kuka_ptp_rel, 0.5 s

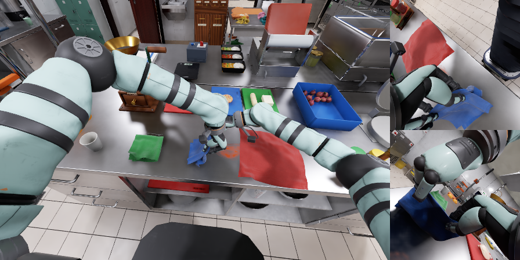R joints 56 38 -57 77 143 -56 -61, 497 -9 947, -1 50 -86, -1 86 50, 0, tips 13 29 105, 19 41 105, 4 41 105. L joints 106 25 -107 91 122 -60 6, 412 -9 947, -1 50 -87, -1 87 50, 0, tips 12 -27 105, 18 -39 105, 4 -40 106. Torso joints 299. Base. Head 6 46. Camera 111 7 1424, 64 7 -77, 10 -100 -1

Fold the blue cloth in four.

R: PTP_REL {A1 0.00, A2 0.03, A3 0.10, A4 -0.17, A5 0.16, A6 -0.23, A7 -0.06}
L: PTP_REL {A1 -0.04, A2 -0.01, A3 0.00, A4 -0.05, A5 -0.01, A6 -0.02, A7 -0.03}
L: GRIP(0.0)
